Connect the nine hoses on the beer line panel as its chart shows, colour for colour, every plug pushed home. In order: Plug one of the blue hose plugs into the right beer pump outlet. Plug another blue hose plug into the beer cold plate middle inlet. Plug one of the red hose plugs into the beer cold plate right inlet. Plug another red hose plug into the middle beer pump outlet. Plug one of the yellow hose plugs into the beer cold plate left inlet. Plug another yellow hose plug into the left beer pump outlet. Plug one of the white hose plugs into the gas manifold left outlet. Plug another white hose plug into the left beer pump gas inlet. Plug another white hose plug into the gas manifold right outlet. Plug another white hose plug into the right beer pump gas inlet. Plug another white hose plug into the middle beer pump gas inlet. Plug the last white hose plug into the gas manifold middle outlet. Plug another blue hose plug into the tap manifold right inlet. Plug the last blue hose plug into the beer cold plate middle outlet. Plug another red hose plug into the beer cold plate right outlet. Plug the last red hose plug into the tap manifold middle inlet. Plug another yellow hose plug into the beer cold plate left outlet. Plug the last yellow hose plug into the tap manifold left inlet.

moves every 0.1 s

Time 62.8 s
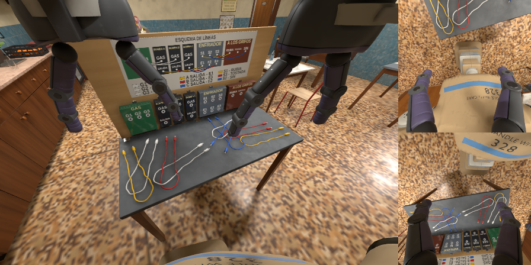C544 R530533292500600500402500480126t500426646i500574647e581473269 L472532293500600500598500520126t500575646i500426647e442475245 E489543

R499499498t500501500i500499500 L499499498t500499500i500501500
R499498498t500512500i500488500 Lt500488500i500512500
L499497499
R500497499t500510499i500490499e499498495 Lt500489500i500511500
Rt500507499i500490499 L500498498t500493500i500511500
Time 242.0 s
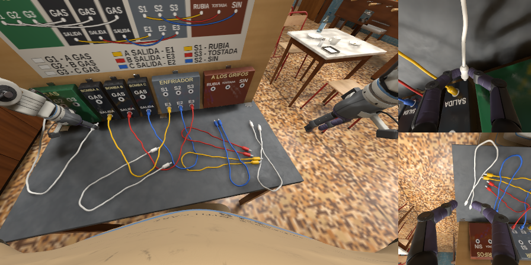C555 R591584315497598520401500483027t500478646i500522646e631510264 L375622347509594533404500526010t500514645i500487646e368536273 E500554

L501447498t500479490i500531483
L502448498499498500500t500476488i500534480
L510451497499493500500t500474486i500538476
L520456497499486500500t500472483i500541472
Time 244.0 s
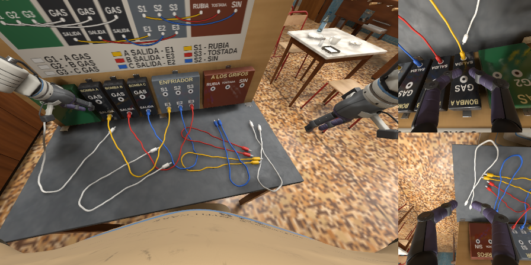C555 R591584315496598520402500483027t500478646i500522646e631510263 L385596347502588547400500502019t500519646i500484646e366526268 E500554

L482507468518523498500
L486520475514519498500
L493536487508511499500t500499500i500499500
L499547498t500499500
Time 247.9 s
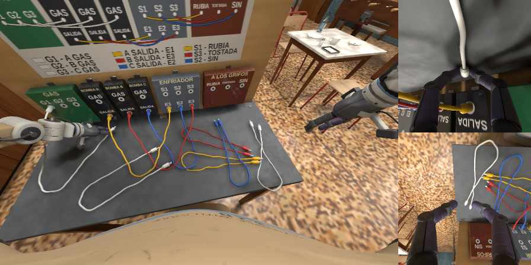C555 R591583315497598520401500483027t500478646i500522646e631510264 L384640354522578558407499537015t500517647i500485646e366548270 E500554

Lt500499499i500501500
Lt500488495i500516493
Lt500477488i500531482
Lt500469483i500540473
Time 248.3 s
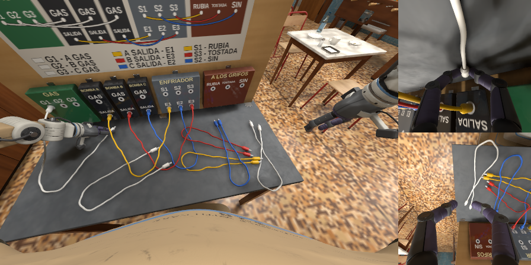C555 R591584315497598520401500483027t500478646i500522646e630510264 L384640354522578558407499537012t500515646i500487646e366548270 E500554

L501502497i500538474
L500502496i500538475
L498500489
L494497480
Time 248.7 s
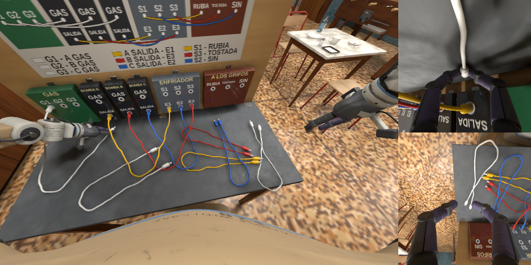C555 R591584315497598520401500483027t500478646i500522646e630510264 L384640353522579558407499537010t500514645i500487645e366548269 E500554

L491489473
L489478471t500474485i500536477
L491464476t500478489i500530483
L495454484500499500500t500475487i500534480
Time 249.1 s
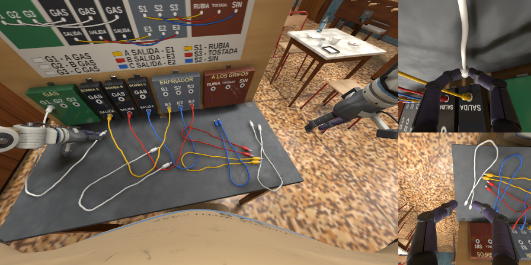C555 R591583315497598520401500483027t500478646i500522646e631510264 L380632342522579558407499537010t500514645i500487645e360543256 E500554

L497449490t500473484i500537476
L498448493t500471483i500539474
L500447495499499499500
L503448496499496499500t500472484
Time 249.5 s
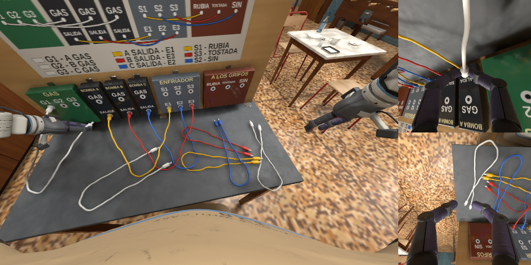C555 R591583315497598520401500483027t500478646i500522646e631510264 L379611339521579558406499535009t500513645i500487645e357539245 E500554

L512457502498486500500
L522467510498476500500
L529481519498470500500
L528492524498469500500
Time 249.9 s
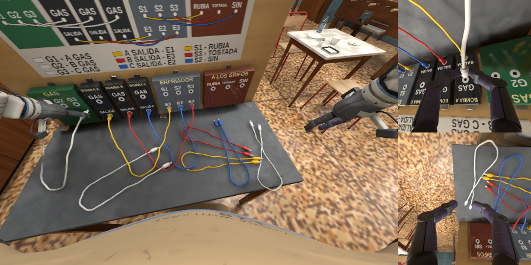C555 R591583315497598520401500483027t500478646i500522646e631510264 L386597343504580560400500506009t500514645i500488645e359535253 E500554

L519502527499478500500e521486554
L507508525500489500500
L500507518500495500500
L499505510
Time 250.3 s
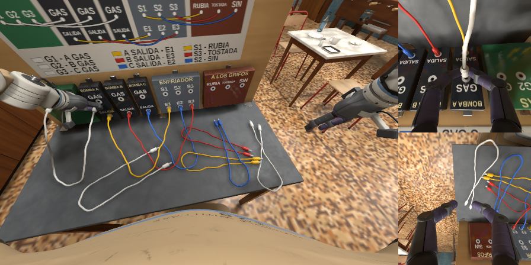C555 R591583315497598520401500483027t500478646i500522646e630510263 L390600353491581558401501484009t500514645i500488645e365532268 E500554

L499502504t500474486i500536478
L500500501t500479490i500529485
Lt500485494i500520491
Lt500487495i500518492
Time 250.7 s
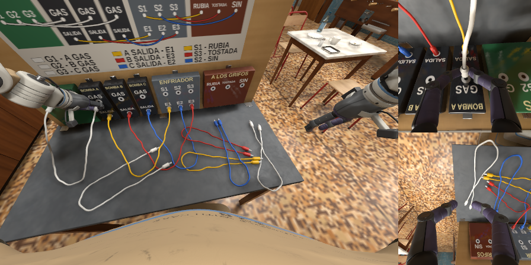C555 R591583315497598520401500483027t500478646i500522646e631510264 L390601354491581558401501484010t500514646i500487646e366532270 E500554

hold
Lt500486494
hold
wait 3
L499499499
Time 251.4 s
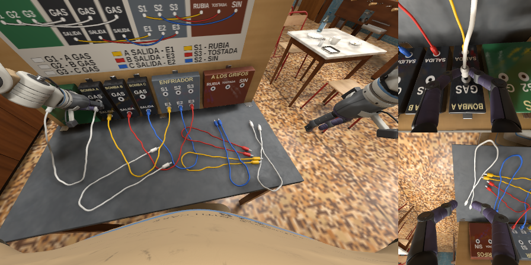C555 R591583315497598520401500483027t500478646i500522646e631510264 L390601354491581558401500484011t500515646i500487646e366532270 E500554

hold
hold
hold
L499497504500498500500
L498497508499497501500
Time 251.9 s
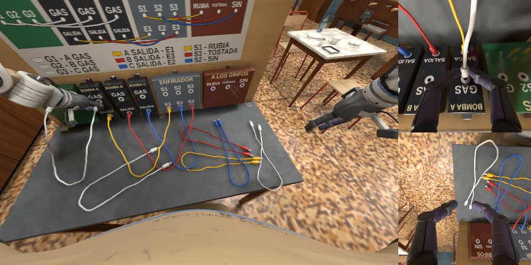C555 R591583315497598520401500483027t500478646i500522646e631510264 L389601355490581558401501483011t500515646i500487646e366532270 E500554

L499498508499497501500
L500499506
L500499504
L499499502
